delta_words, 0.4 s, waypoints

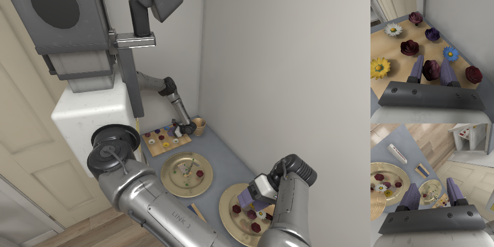R 206 566 265, -57 82 -11, -81 -58 -8, 60. L -111 919 962, -83 47 28, 32 0 95, 37. Base. Camera 975, 0 66 75, 100 0 0

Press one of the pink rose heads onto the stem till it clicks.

R right 0 L right 2 up 14 near 3 tipaway 0 close 1 B500500500
